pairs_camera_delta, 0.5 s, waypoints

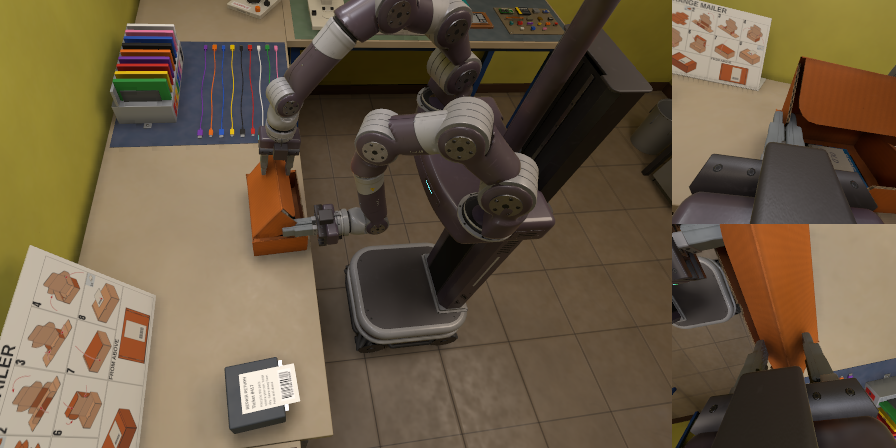R -154 -142 1030, -20 56 80, -97 2 -26, 50. L -121 12 1001, -99 11 -13, -16 -84 52, 6. Base. Camera 1709, 10 -55 -83

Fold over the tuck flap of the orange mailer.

R: position x=-2 y=+1 z=+1 rotation rx=+0.0 ry=-0.2 rz=+0.2 grip=-18 | L: position x=+0 y=+0 z=+0 rotation rx=+0.0 ry=+0.1 rz=+0.0 grip=-6 | base forward=+0 left=+0 turn_left=+0.0
